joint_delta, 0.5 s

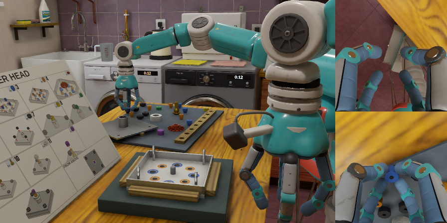R joints 93 81 -116 52 -55 74 -3, 485 -645 33, 1 1 -100, -96 27 0, 18, tips 0 -15 123, 16 0 123, 0 17 123, -16 0 123. L joints 137 82 -123 123 -62 73 23, 379 301 146, 1 0 -100, 88 -47 1, 38, tips 0 25 123, 25 0 123, 0 -26 123, -25 0 123. Torso joints 331. Base. Camera 606 666 383, -20 -94 -27, -98 21 -1

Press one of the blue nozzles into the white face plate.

R513505501502494512503482t500522485i469500477m500469478r531500477 L500500500500500500500501t500500500i501500500m500500500r499500500
